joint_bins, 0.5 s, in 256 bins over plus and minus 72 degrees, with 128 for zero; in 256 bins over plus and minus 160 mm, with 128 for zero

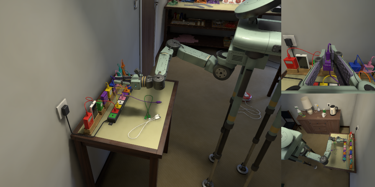R joints 9 102 -96 113 13 -88 -80, 774 390 211, 97 24 -9, 24 -97 1, 12. Torso joints 604. Base. Camera 200 1275 872, 35 -73 -58, -90 -43 0

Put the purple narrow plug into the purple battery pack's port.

119 119 115 103 113 138 136 0 128 128 128 128
